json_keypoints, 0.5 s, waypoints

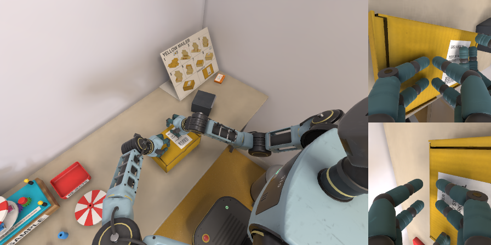R 574 -52 886, 66 -4 -75, -75 4 -66, 17, tips 19 -17 131, 19 17 131, -19 17 131, -19 -17 131. L 539 48 870, 5 -62 -79, 6 -78 62, 3, tips 19 11 131, 19 -8 129, -19 -8 130, -19 11 131. Base. Camera 215 301 1595, 38 -46 -80, -75 -66 3
{"right": {"points": [494.6, -46.7, 975.6, 588.0, -52.7, 898.3, 560.2, -51.2, 873.5], "thumb": [18.8, -16.9, 131.2], "index": [18.6, 16.7, 130.8], "middle": [-18.6, 16.7, 131.2], "ring": [-18.6, -16.7, 130.9]}, "left": {"points": [532.4, 121.5, 964.4, 539.3, 38.7, 877.1, 538.0, 56.7, 862.9], "thumb": [18.8, 11.3, 131.0], "index": [18.6, -7.9, 129.5], "middle": [-18.6, -8.4, 130.2], "ring": [-18.6, 10.8, 130.8]}, "base": [0.0, 0.0, 0.000]}

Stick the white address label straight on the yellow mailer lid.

{"right": {"points": [477.9, -46.7, 959.5, 571.7, -52.3, 882.5, 543.5, -50.8, 857.4], "index": [18.6, 17.2, 130.8], "middle": [-18.6, 17.5, 131.6], "ring": [-18.6, -16.3, 130.9]}, "left": {"points": [533.0, 119.5, 959.1, 539.1, 32.4, 875.0, 537.0, 58.8, 854.2], "thumb": [18.8, 11.5, 131.1], "index": [18.6, -18.8, 133.4], "middle": [-18.6, -12.3, 131.1], "ring": [-18.6, 11.1, 131.0]}, "base": [0.1, -0.1, -0.001]}
